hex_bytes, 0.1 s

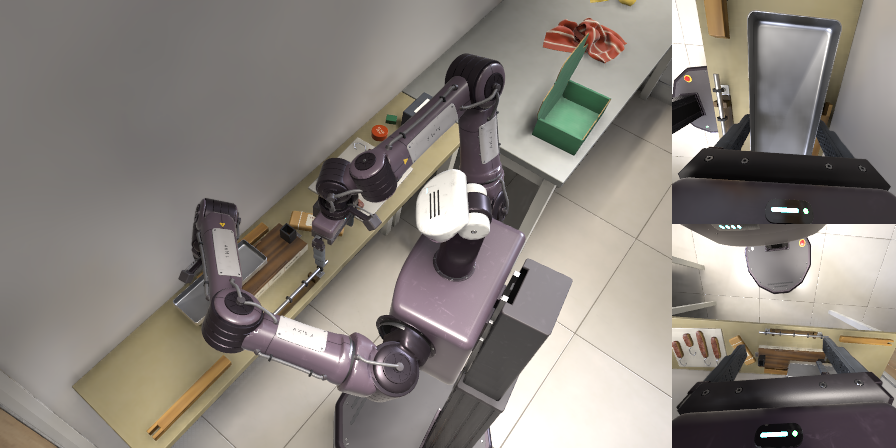R 19 1074 688, 0 100 0, -51 0 -86, 110. L -262 1317 721, 0 100 0, -76 0 65, 90. Base. Camera 2230, 2 83 56, 100 -2 0

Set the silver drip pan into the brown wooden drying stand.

8008008008008008000006D07FD8058038047EE3D2800800800
